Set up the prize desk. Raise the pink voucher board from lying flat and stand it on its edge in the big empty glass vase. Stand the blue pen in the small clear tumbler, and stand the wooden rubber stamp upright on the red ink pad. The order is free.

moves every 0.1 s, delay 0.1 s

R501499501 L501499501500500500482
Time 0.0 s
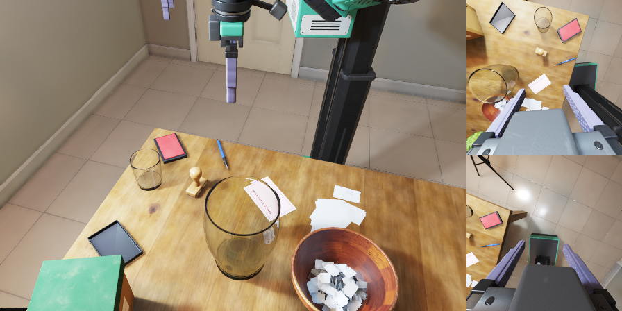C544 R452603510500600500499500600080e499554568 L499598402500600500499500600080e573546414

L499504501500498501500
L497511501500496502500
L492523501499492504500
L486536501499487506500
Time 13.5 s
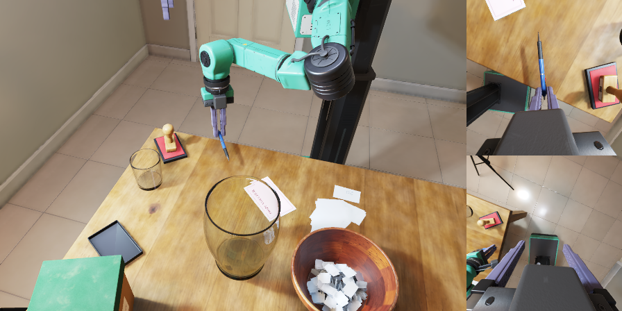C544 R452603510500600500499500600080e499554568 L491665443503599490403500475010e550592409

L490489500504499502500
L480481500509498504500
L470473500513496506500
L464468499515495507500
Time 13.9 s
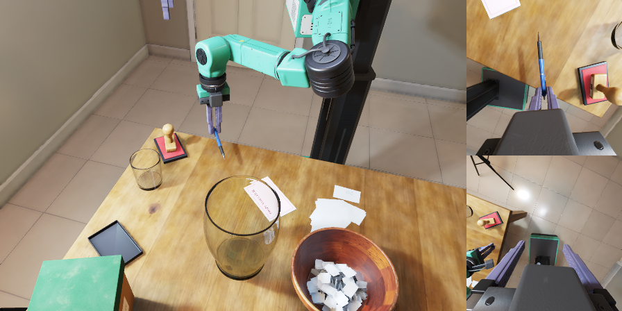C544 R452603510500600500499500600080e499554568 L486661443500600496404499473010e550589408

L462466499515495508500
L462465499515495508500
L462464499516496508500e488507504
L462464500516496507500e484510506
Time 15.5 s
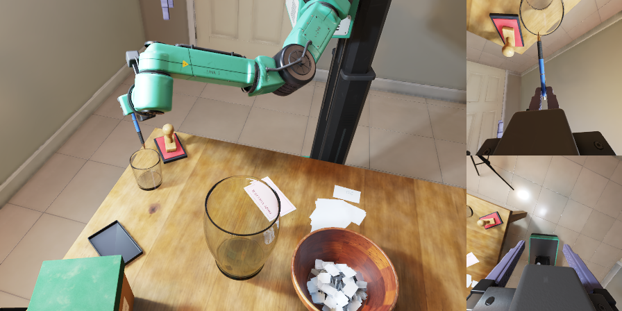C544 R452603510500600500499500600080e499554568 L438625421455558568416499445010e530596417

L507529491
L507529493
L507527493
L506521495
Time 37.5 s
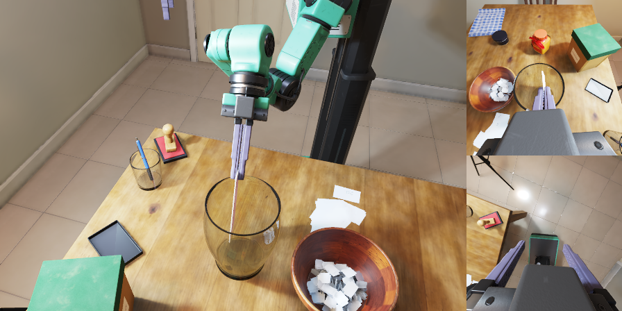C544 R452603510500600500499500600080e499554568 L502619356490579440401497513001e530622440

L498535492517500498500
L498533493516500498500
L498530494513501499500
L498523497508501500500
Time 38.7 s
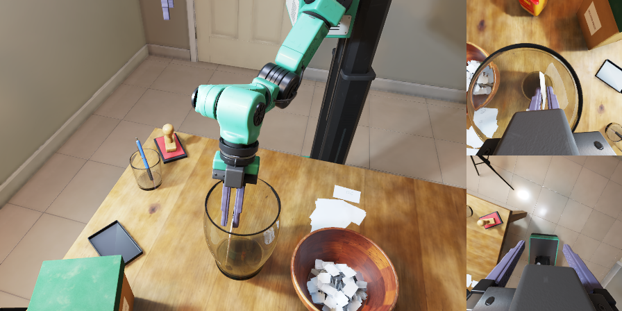C544 R452603510500600500499500600080e499554568 L499644350492595471401496513011e527615432

hold
hold
L501499501
L501499501500500501500
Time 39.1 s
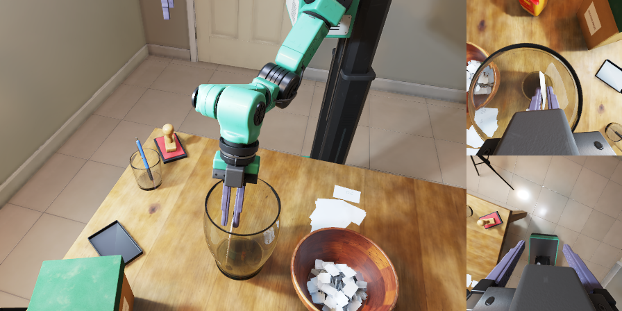C544 R452603510500600500499500600080e499554568 L499644350492595470401496513011e527615432

L499498501500500503500
L496497502501500505500
L491495503501500509500
L488492503501500512500
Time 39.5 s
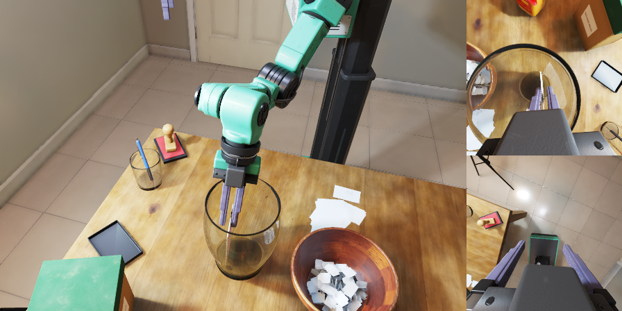C544 R452603510500600500499500600080e499554568 L498643351487595471401490513011e527615432

L490485503501500512500
L495478502501500509500
L500470501501500505500
L505465500
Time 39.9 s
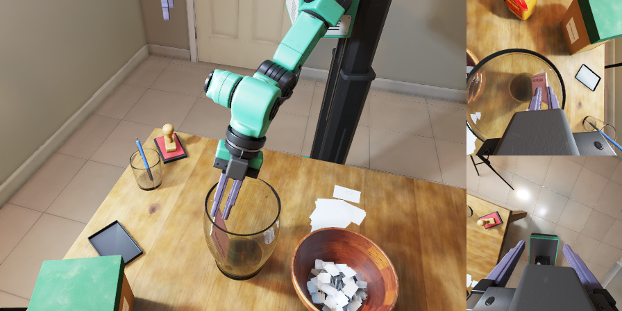C544 R452603510500600500499500600080e499554568 L494637351472592473404475513011e525613433

L507462500
L507461501e499484487
L506462503e499484488
L506465504500500500540e497483490
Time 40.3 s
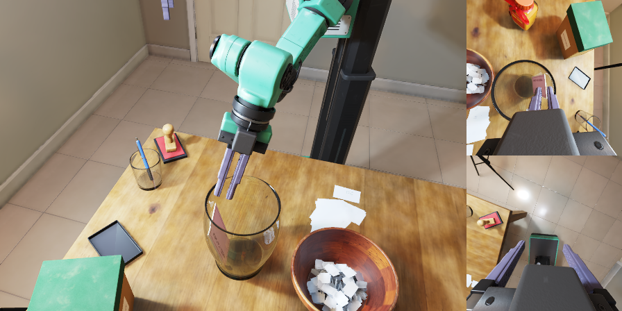C544 R452603510500600500499500600080e499554568 L496620351472592473404475512011e524607428

L505473503500500500540e491483496
L503482503500500500540e486484502
L502491502500500500540e489489503
L501497502500500500537
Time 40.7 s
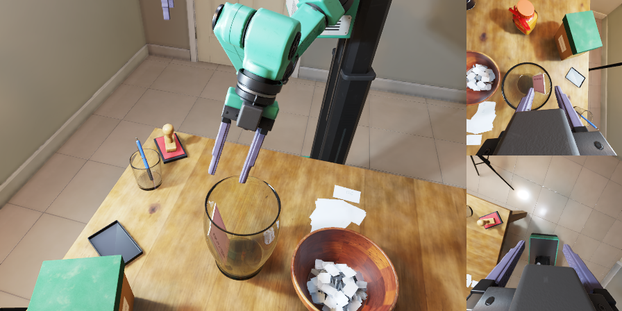C544 R452603510500600500499500600080e499554568 L498610352472592473404475512051e520600426

L501499501
hold
hold
hold
hold
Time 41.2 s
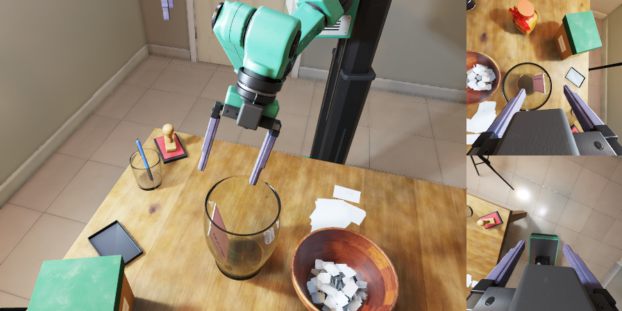C544 R452603510500600500499500600080e499554568 L498610352472592473404475512080e519599426

hold
hold
L501498502
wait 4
L502499501
hold
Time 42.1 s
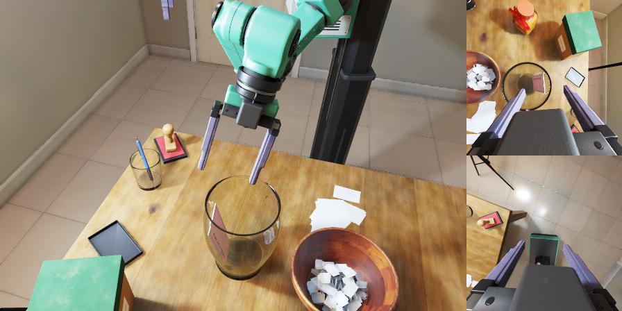C544 R452603510500600500499500600080e499554568 L498610352472592473404475512080e519599426

hold
L501499501
hold
hold
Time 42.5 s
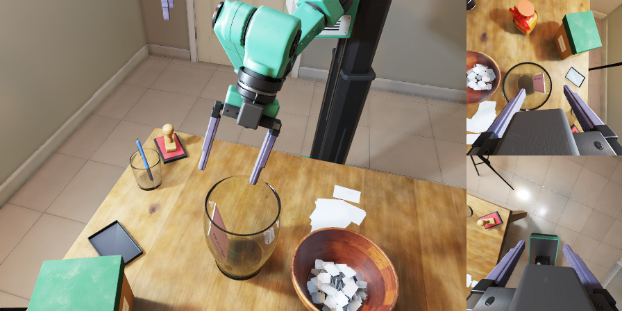C544 R452603510500600500499500600080e499554568 L498610352472592473404475512080e519599426

hold
hold
hold
hold
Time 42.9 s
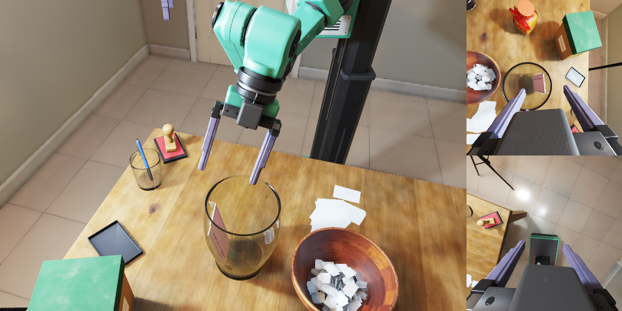C544 R452603510500600500499500600080e499554568 L498610352472592473404475512080e519599426

done
